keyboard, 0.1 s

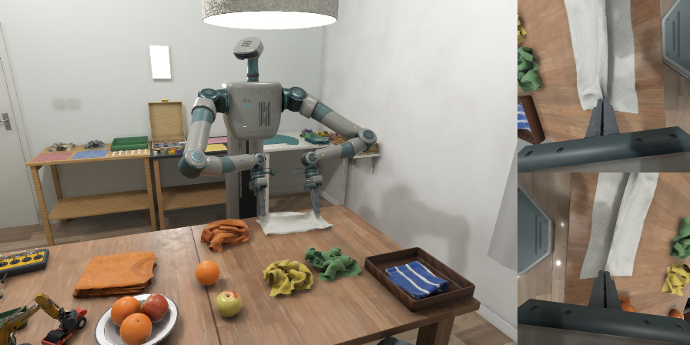R 20 662 1368, 13 90 -42, 27 -44 -86, 2. L 285 664 1407, 13 90 -41, -26 43 86, 2. Base. Camera 712, 0 32 95, 100 0 0

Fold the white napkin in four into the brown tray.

R> a1 f4 w3 x2 L> a1 f4 w3 x2
